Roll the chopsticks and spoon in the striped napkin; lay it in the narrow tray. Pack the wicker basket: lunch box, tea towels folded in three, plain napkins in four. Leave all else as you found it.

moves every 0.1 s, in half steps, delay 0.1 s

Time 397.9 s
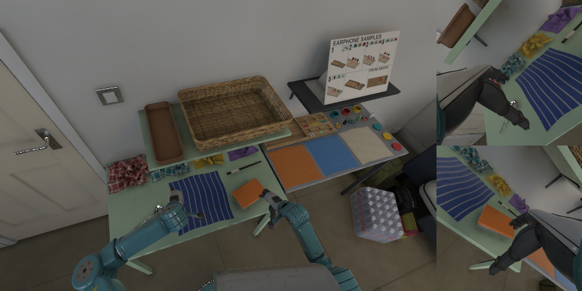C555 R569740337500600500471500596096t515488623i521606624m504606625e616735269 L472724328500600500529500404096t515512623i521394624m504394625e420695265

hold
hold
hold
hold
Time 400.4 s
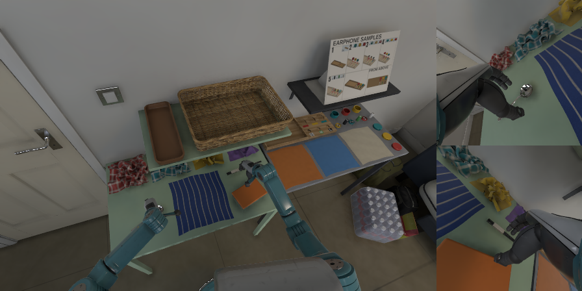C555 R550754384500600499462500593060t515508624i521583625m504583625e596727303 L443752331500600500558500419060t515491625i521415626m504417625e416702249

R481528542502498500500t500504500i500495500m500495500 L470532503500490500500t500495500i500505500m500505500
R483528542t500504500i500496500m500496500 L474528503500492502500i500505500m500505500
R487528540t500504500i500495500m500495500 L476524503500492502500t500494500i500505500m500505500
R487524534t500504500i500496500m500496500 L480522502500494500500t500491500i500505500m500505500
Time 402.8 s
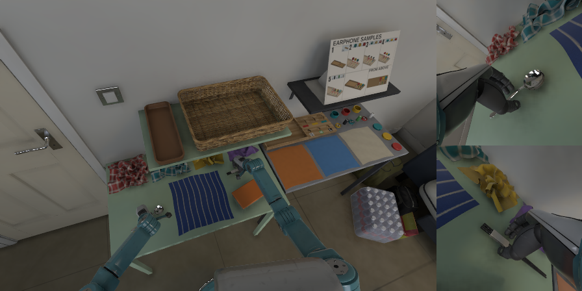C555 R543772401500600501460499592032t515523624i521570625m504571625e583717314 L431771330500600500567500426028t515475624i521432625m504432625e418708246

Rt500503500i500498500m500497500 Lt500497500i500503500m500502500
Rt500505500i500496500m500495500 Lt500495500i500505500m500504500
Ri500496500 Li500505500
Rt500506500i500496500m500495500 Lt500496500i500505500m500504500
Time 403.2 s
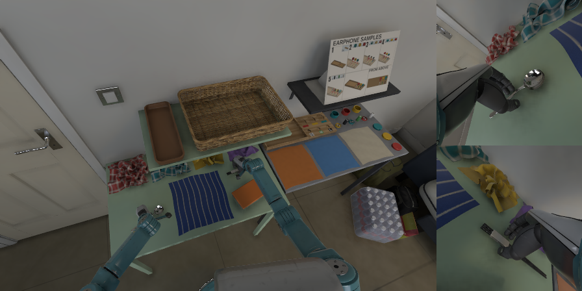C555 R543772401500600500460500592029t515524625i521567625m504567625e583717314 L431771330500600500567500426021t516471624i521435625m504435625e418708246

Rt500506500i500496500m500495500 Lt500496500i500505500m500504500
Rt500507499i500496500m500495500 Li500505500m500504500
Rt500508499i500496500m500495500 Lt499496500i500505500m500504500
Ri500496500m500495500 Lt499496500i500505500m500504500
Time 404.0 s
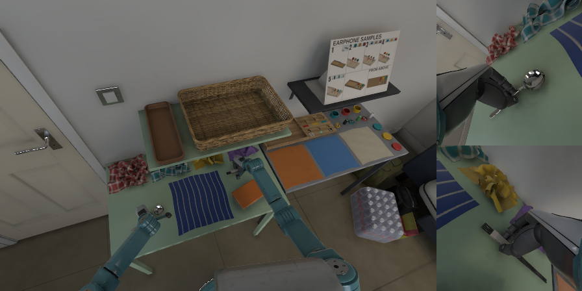C555 R543771401500600500460500592014t515529625i521559626m504559626e583717314 L431771330500600500567500426003t515464625i521447626m505444625e418708246

Rt501511497i500496498m500496498 Lt501495498i500504498m500500499
Rt501513496i500494498m500496498 Lt501491497i500506498m500501499
Lt501489496i499506497m500503498
Rt501512497i499493498m500496499 Li499506498m500502499
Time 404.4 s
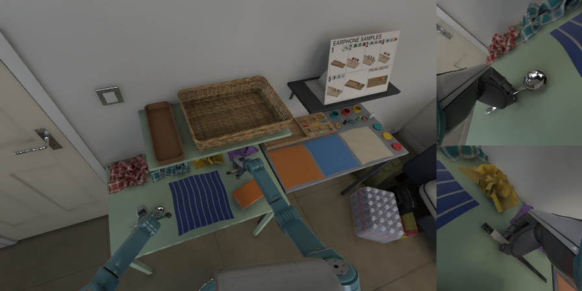C555 R543772401500600500460500592012t515531625i521559625m504558625e583717314 L431771330500600500567500426000t515460624i521449625m504445625e418708246

Rt501512497 Li499506498m500502500
Lm500501500
Lt500505501i500499500m500499501
Lm500503501
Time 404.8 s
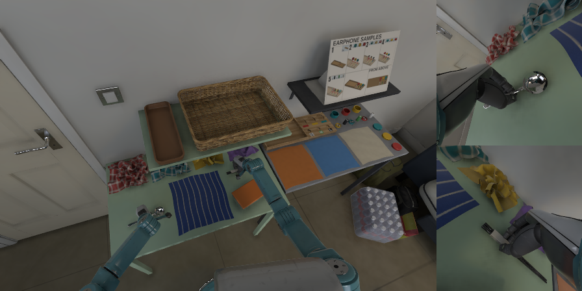C555 R543772401500600500460499592012t515531625i521558625m504558626e583717314 L431771330500600500567500426000t515459623i521450625m504447624e418708246

Lt501504501
Lt501500500i500501499m500499500
Lt501495499i500504499m500499499
Lt501490498i500507498m500500499
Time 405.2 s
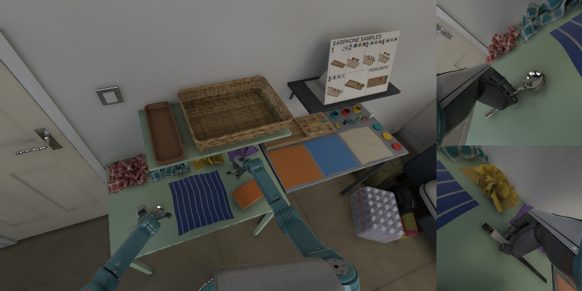C555 R543772401500600501460499592012t515531625i521558625m504558626e583717314 L431771330500600500567500426000t515463624i521449625m504448625e418708246

R502500498 L500496500t501490497
R500496498 L500490500
R500488500 L500484502i499507497m500501499
R498480500 L500482500e492488502
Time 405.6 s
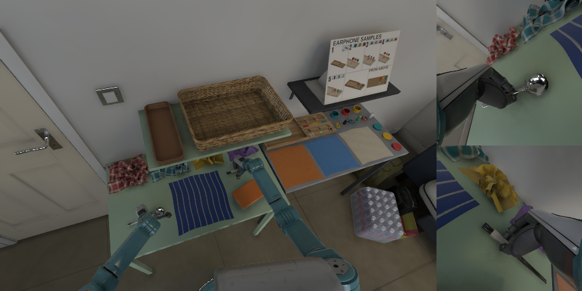C555 R543771401500600500460500592012t515531625i521558625m504558626e584717314 L431770330500600500567500426000t515459623i522450625m504448624e418708246

R498478500 L500482500m500501500
R498480498 L500482500i499506498
R490480494 L502482500500504500500
R482480490 L504484498500508500500t501496499i499504498m500499500
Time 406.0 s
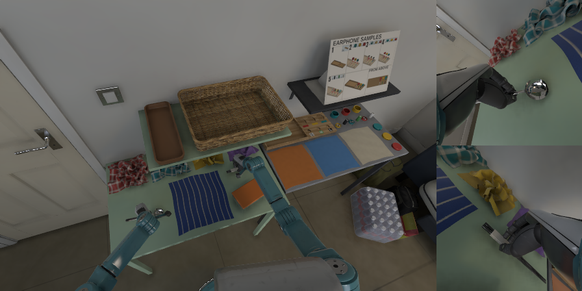C555 R543767401500600500460500592012t515531625i521558625m504558626e584718314 L431766331500600500567500426000t514459623i522451625m504449624e416706246

R466478483 L506486498500512500500t501499500i499503499
R455476477500502500500e496498500 L510486500500514500500
R447476473e502494506 L512486500500518500500m500499501
R445476471500502500500e494494504 L512486498500520500500
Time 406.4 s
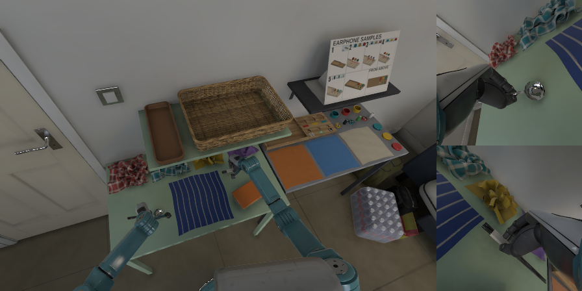C555 R535762397500600501461499592012t515531625i521558625m504558626e583718313 L433763330500600500560500420000t514460624i521450625m504448624e415704245

R443480469498502500500e480500498 L512488498500520498500
R447482473 L512488500500518498500m500501500
R459488479500502500500 L508492500500514500500
R472490485 L506494500500510500500
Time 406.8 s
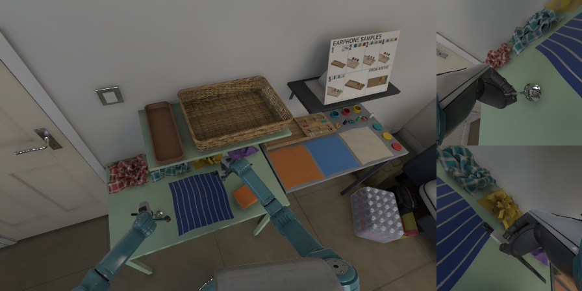C555 R524758391500600500462500593012t515531625i521558625m504558626e580718313 L435760330500600500548500412000t514460624i521451625m504448625e413702244

L504498498500506500500
R496498496
hold
hold
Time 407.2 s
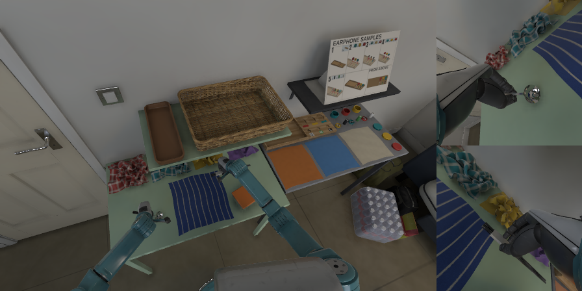C555 R521757389500600500463500593012t515531625i521558625m504558626e578718312 L436760330500600500545500411000t514460624i521451625m504448625e412701243

R484500488t500512497m501495498 L498504500
R467500473e494502496 L496508498
R451502459e492502494 L494510496500502500500
R445502451e482506488 L492512494
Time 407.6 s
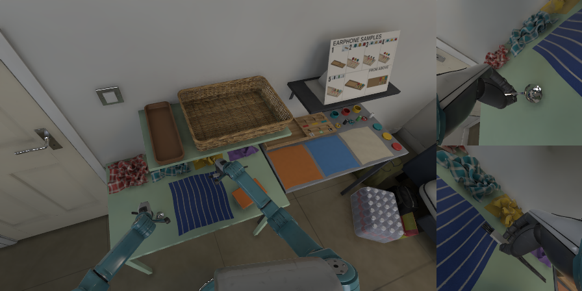C555 R516757385500600500463500593012t515531625i521558625m504558626e577718312 L435761330500600500545500411000t514460624i521451625m504448625e412702243

R435502444 L490514494500502500500
R431500438 L488516494
R432500436 L490514494
R435500438e468502483 L492514494
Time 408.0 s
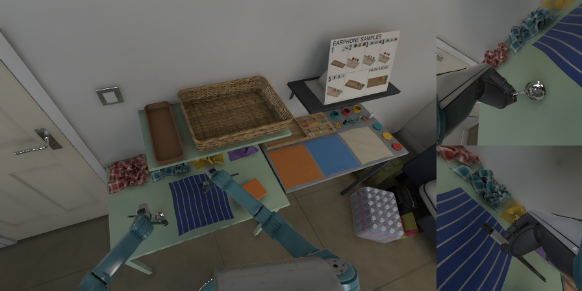C555 R502757373500600500463500593012t515531625i521558625m504558626e571720308 L433764328500600500544500410000t514460624i521451625m504448625e412702241

R443502439e482496496 L492514494
R455502443e490494502 L492516496
R465506443e496498500 L492516496
R473506441e500500498 L492516494
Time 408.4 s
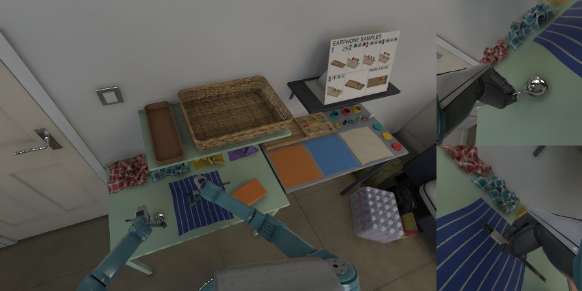C555 R491757360500600501463499593012t515531625i521558625m504558626e566720306 L431767327500600500544500410000t514460624i521451625m504448625e412702240

R479512436e500510490 L490516494
R481518436e500510488 L492516494
R483522438e502508492 L494512496
R489522444e502510488 L496506498t501498500i500500499m500499500
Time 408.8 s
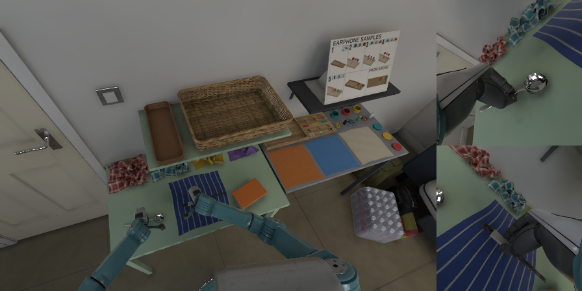C555 R486760347500600501463499593012t515531625i521558625m504558626e566721304 L429771326500600500544500410000t514460624i521451625m504448625e412703239

R493522458e500512486 Lt501500500i500496500
R493520470e500504494 Lt501504500i500493500m500496500
R496518484e502498502 Lt501510501i500489501m500491501
R498518494e502496506 L500500500500502500500t500514500i500487500m500487500
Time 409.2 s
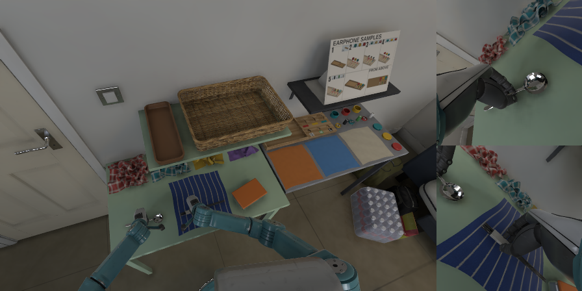C555 R485765339500600501463500593012t515531625i521558625m504558626e566723302 L429771326500600500544500410002t515462624i521446625m504446625e412703238

R498518498e500500502 Lt500511500i500490500m500490500
R500518500e500502498 Lt500505500
R500516498e500502496 Lt501500500
R500514498 Lt500499500
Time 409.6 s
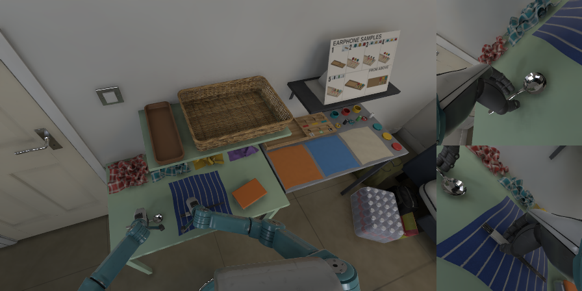C555 R484769338500600500463500593012t515531625i521558625m504558626e566723303 L429771326500600500543500410025t515474624i521434625m504434625e412703238

R500512500
R500508500500502500500t500509498i500495498m500496498
Rt500503499i500498499m500499499
Rt500499500i500501500m500501500
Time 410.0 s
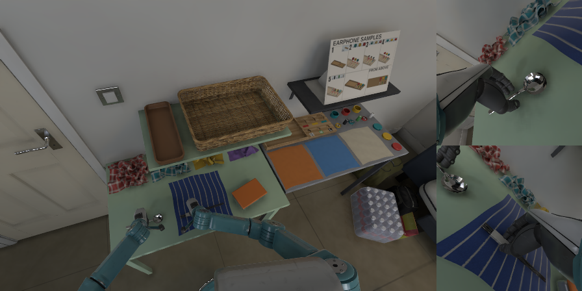C555 R484771338500600500463500593012t515530625i521558625m504558626e566723302 L429771326500600500543500410024t515473624i521434625m504434625e412703238

R500500500t500499500i500502500m500502500
Rt500499500i500502500m500502500
Rt500498500i500503500m500502500
Rt500495500i500506500m500507500
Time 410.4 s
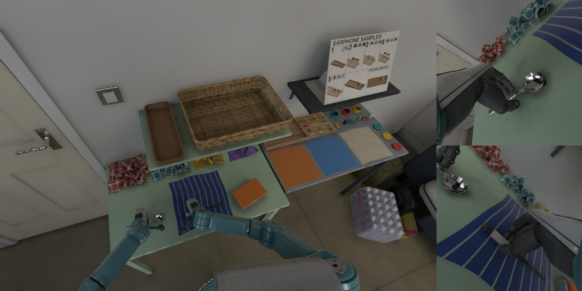C555 R484771338500600500463500593017t515529625i521561625m504560626e566723302 L429771326500600500543500410024t515473624i521434625m504434625e412703238

Rt500497500
Rt500500499
hold
hold
hold
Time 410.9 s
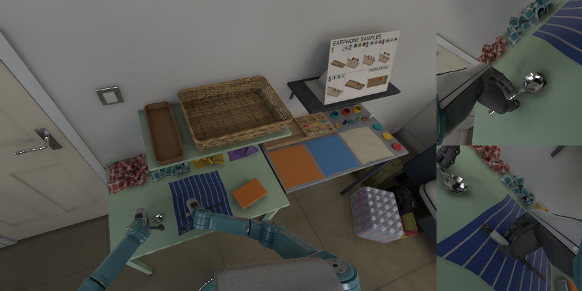C555 R484771338500600500463500593024t515527624i521566625m504567626e566723302 L429771326500600500543500410024t515473624i521434625m504434625e412703238

hold
R500492500 L492500498500504500500
R500482500 L484500496500510500500
R500476500 L478500493500516500500
R502474500 L476500493500518500500
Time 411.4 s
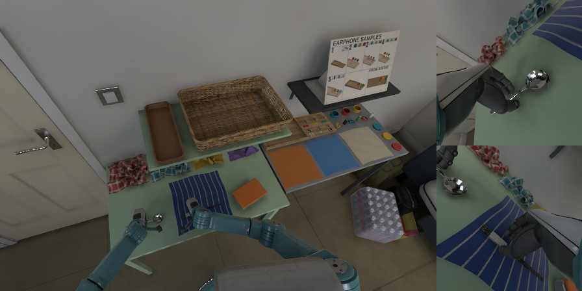C555 R484768338500600500463500593024t515527624i521566625m504567626e566723302 L427771325500600500539500408024t515473624i521434625m504434625e411702237

R502474502 L476500493500516500500
R504480502i500501500 L480500494500510500500
R506488502 L486502496500506500500
R510494500500498500500t500499500 L492502498
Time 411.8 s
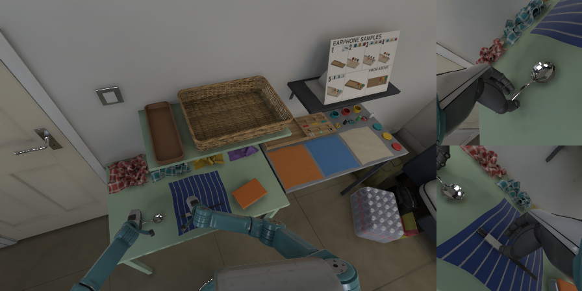C555 R485764338500600500463500593025t515527624i521567625m504567626e567722303 L422771324500600500530500404024t515473624i521434625m504434625e409699235

R518498500 L494504498
R526498497500498500500i500501500m500501499 Lt500498500i500503500m500502500
R534498497500496500500 L498502498t500496500i500505500m500504500
R538498497500494500500t500499501i500501500m500502500 Li500505500m500504500
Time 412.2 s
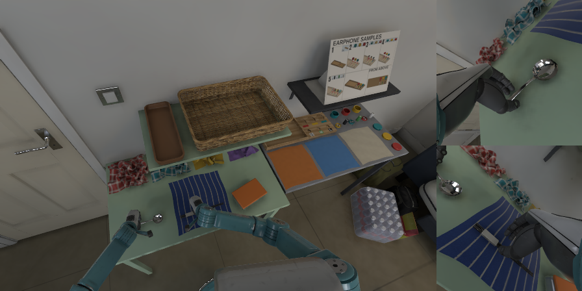C555 R489763338500600501462499592026t515526624i521568625m504567625e571723304 L421772324500600500529500404022t515472624i521435625m504435625e409699234

R544500497498494500500i500501500 Lt500496500i500505500m500505500
R548500497498496500500t501498500i500501500e552504509 Lt500497500i500505500m500505500
R552500497500496500500 Lt500497500i500505500m500505500
R552500497500494500500i500501500m500501500 Lt500497500i500505500m500505500
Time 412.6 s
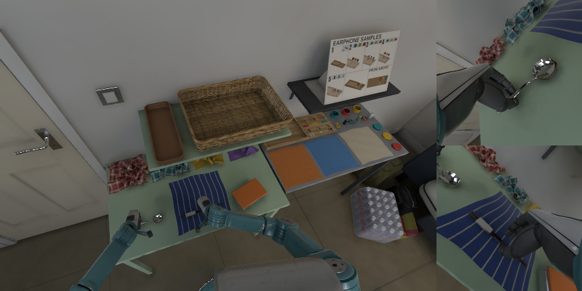C555 R499763337499600500458500591029t515525625i521569625m504569625e581725305 L421772324500600500529500404011t515468624i521442626m504441625e409699234

R554500497500492498500t500499500 Lt500496500i500506500m500505500
R554498497500494498500t500499500i500501500m500502500 Lt500496500i500506500m500505500
R552500495500494500500i500501500m500501500 Lt500497499i500503499m500501499
R550500497500494500500t500499500i500501500m500501500 Lt501489496i499506496m500502498
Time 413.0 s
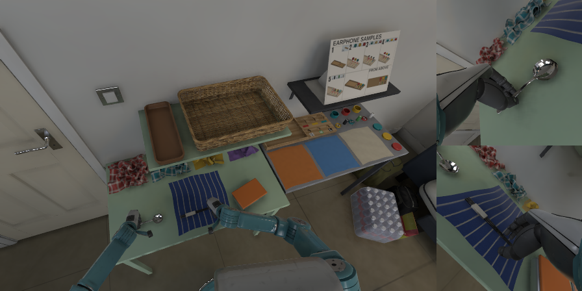C555 R510762336500600501454499589031t515524624i521570625m504570625e593726305 L421772324500600500529500404006t515466625i521446627m504445626e408699234

R546500497498494500500i500501500 L500496500t502482493i499510494m500504497
R542500497498496500500t500499500i500501500m500501500 L500490500t502481493i499510495m500505497
R538500497500496500500t500499500i500501500 L500484500i499509496m501506497
R532500497t500498500i500501500m500501500 L500482500t502487495
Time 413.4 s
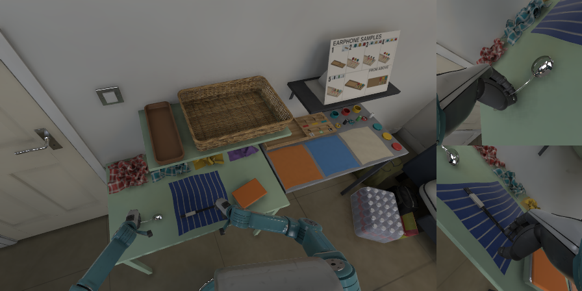C555 R520762336500600500451500587033t515523624i521571625m504571626e604725304 L421770324500600500529500404000t515461623i521449624m504446624e408698234

R524500497500498498500i500501500m500501500 L500482500
R516500498500498498500e518490504 L500486500i500510496
R510500500 L500492500t502486495
hold
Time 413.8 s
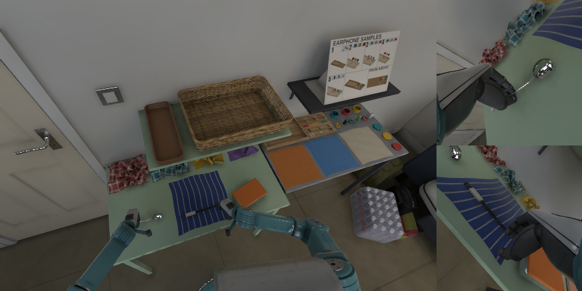C555 R525762335500600500449500586036t515521624i521572625m504572626e610723304 L421767324500600500529500404000t515461623i521449624m505447624e408697233

L500498500
hold
L502498500
L506494502
L512486504
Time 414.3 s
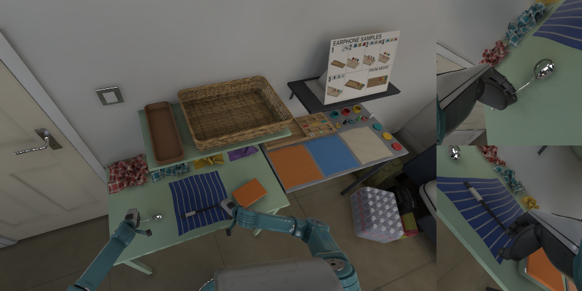C555 R525762335500600500449500586036t515521624i521572625m504572626e610723304 L421767324500600500529500404000t515461623i522449624m505447624e407697233

L520482508
L526484509
L532490511498500498500
L538496513496500498500e507504526
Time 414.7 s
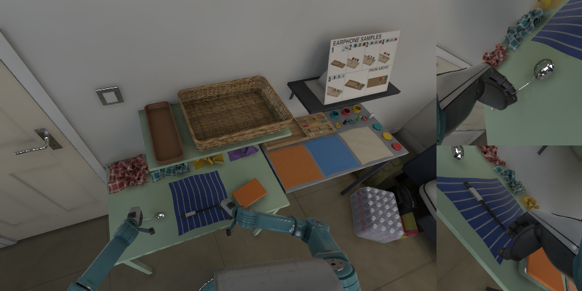C555 R525762335500600500449500586036t515521624i521572625m504572626e610723304 L425764325500600500529500404000t515461623i522449624m505447624e408697235

L552498519494500498500
L565500522490500496500
L575498526486500496500
L579498528484500496500
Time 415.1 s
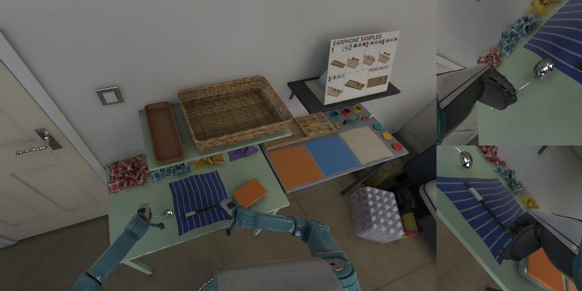C555 R525762335500600500449500586036t515521624i521572625m504572626e610723304 L436763328502600495529495404000t515461623i522449624m505447624e411699242

L583500532482500494500
L587500532482500492500e550508575
L589500532480500494500e556504577
L587500532480500494500e562504575
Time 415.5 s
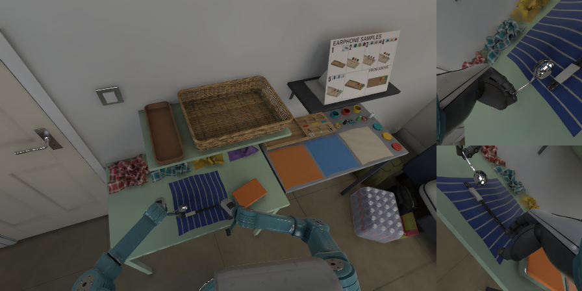C555 R525762335500600500449500586036t515521624i521572625m504572626e610723304 L453763334506598482528482406000t515461623i522449624m505447624e420702257

L583500530480500494500e566504568
L577498528482500494500e565498560
L571500526484500494500
L561500523486500494500
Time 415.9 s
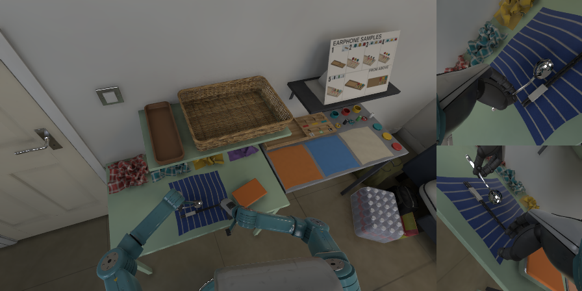C555 R525762335500600500449500586036t515521624i521572625m504572626e610723304 L471763340509594468527467410000t515461623i522449624m505447624e434703272

L546500517488500494500
L534500513490500496500
L524504509492500498500
L518508506494500498500
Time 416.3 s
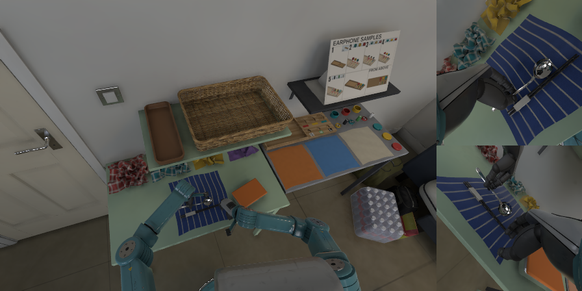C555 R525762335500600500449500586036t515521624i521572625m504572626e610723304 L482763344513590459526457414000t515461623i522449624m505447624e445702279

L512514506496500498500
L510518504496500498500
L510520504496500498500
L508520504496500498500
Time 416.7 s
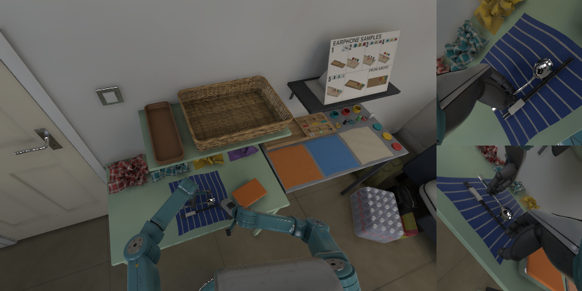C555 R525762335500600500449500586036t515521624i521572625m504572626e610723304 L485766345514588455526453416000t515461623i522449624m505447624e450702282

L504516502
L504510500498500500500t502489496i499508497m500503499
L502504500t501496499i499503499m500501500
Lt500501500i500499500m500499500
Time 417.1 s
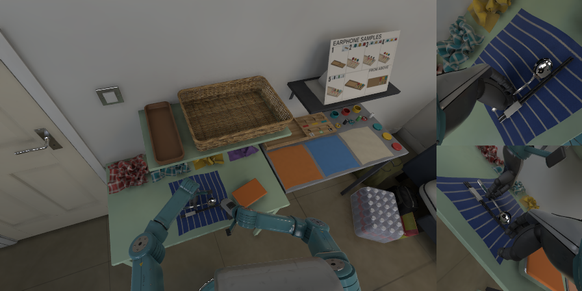C555 R525762335500600500449500586036t515521624i521572625m504572626e610723304 L487769345514587453525450417000t516461623i522448625m505447624e453703283

L500500502t500501500i500499500
Lt500502500i500498500m500498500
L500500500t500502500i500498500m500497500
Lt500505500i500494500m500495500
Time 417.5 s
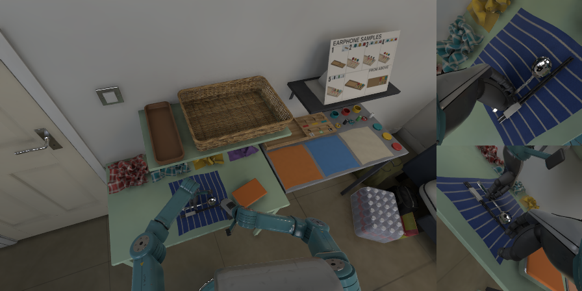C555 R525762335500600500449500586036t515521624i521572625m504572626e610723304 L487769345514587452525450417002t516463623i522446625m505445624e454703283

Lt500506501i500491500m500495501
Lt500504501i500493500m500495501
hold
Li499499500m499498500
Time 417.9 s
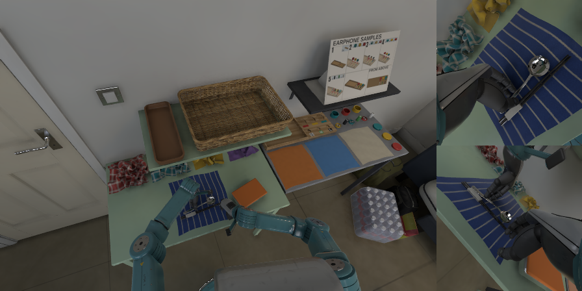C555 R525762335500600500449500586036t515521624i521572625m504572626e610723304 L487769345514587452525450417015t515468624i522438625m505439625e454703283

hold
hold
L498492502502500500500t500502500i500499500m500498500
R498502500 L498482502504500500500t500503500i500498500m500497500
L498476504506502502500
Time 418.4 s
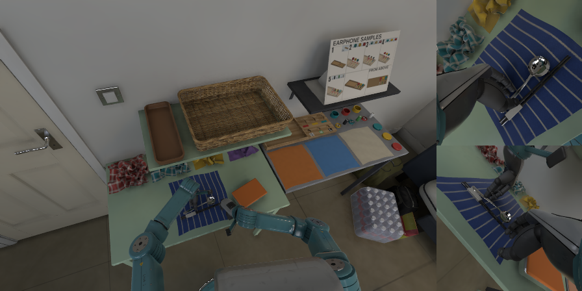C555 R525762335500600500449500586036t515521624i521572625m504572626e610723304 L486768345514587453525451416018t515470624i521437625m504436625e453703283

R496502498 L496474504506502502500t500503500i500497500m500498500
R496502498 L496476502508502502500
R496502498500502500500 L496482498510502504500t500502500m500498500
R496502498 L496492492512502504500
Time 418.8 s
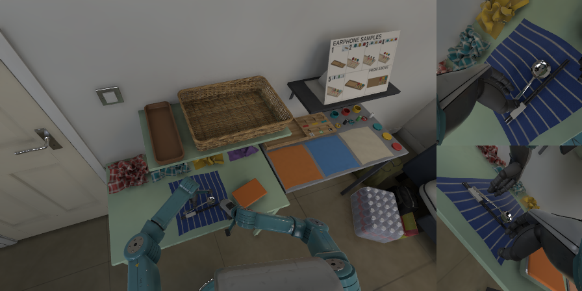C555 R524763335500600500449500586036t515521624i521572625m504572626e609723304 L486763346512590458525457413024t515473624i521434625m504434625e450702282

R496502498500502500500t500501500 L496498484514504504500t500501500i500498500m500498500
R496502498 L493500472518506506500t500501500e453510471
R494504498 L493502460522506505500t500502500m500499500e447510463
R494504500500502500500 L493502450522506505500
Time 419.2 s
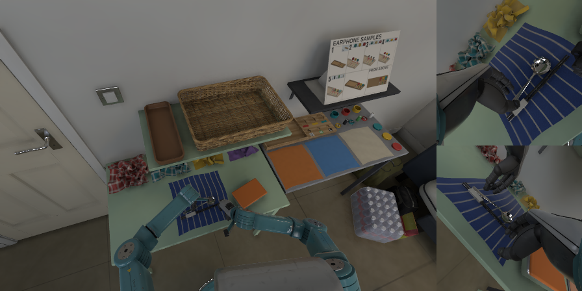C555 R523763335500600500450500587035t515522624i521572625m504572626e608724304 L484762342507595469523469408027t515474624i521432625m504432625e442703277

R496502500 L493502444524508505500t500502500i500499500m500498500
R498504498 L493504444524508505500
R496504498i500499500m500499500 L493504444524506503500t500502500i500498500
R496504498500502500500 L493504448520506504500
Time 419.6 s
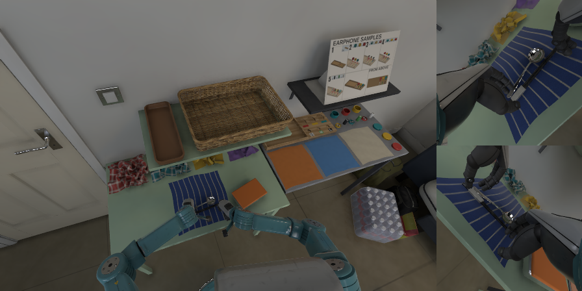C555 R522764334500600500451500587035t515522624i521572625m504572626e607724303 L483763331502599487519487403030t515476624i521431625m504430625e431707267

R498504498 L493506454518506504500t500502500i500498500m500499500
R498506500 L495506466512504502500
R498506500 L497506476508502502500
R500508500 L498510488
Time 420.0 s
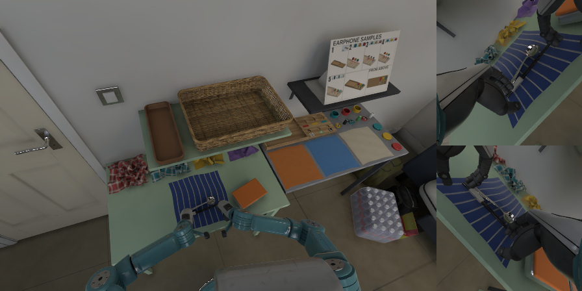C555 R522765334500600500452500588034t515522624i521571625m504571626e606725303 L481764323500600499516499401034t515477624i521429625m504429625e425709257

R500512500 L498512494
R502516500 L498518496
R500518500 L500522498
R500520500 L500522498
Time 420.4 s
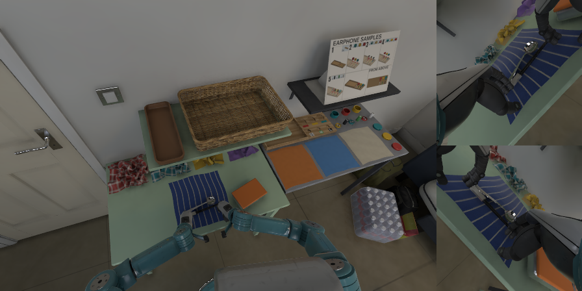C555 R522768334500600500452500588034t515522624i521571625m504571626e606725302 L481767321500600500516500401034t515478624i521429625m504429625e425711255

R500518500 L500522500
R500514500 L500518500
R500510500 L500512498e498498502
R500506500 L500506498e498496502
